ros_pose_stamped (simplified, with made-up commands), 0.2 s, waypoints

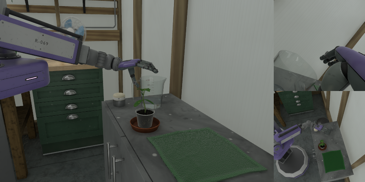R 376 532 958, 64 15 -75, 73 18 66, 93, tips 15 -10 122, 21 103 119, 4 105 123, -13 105 119, -28 102 98. Camera 738 -324 1183, -41 86 -30, 90 43 0
pose: {position: {x: 0.3760, y: 0.5316, z: 0.9581}, orientation: {x: 0.580, y: 0.735, z: 0.276, w: 0.218}}
gripper: {position: 0.0931}
thumb: {thumb_x: 0.0155, thumb_y: -0.0098, thumb_z: 0.1219}
index: {index_x: 0.0213, index_y: 0.1034, index_z: 0.1191}
middle: {middle_x: 0.0040, middle_y: 0.1051, middle_z: 0.1229}
ring: {ring_x: -0.0125, ring_y: 0.1054, ring_z: 0.1195}
little: {little_x: -0.0284, little_y: 0.1015, little_z: 0.0984}

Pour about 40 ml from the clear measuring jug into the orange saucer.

pose: {position: {x: 0.3420, y: 0.5664, z: 0.9577}, orientation: {x: 0.641, y: 0.683, z: 0.253, w: 0.240}}
thumb: {thumb_x: 0.0167, thumb_y: -0.0104, thumb_z: 0.1220}
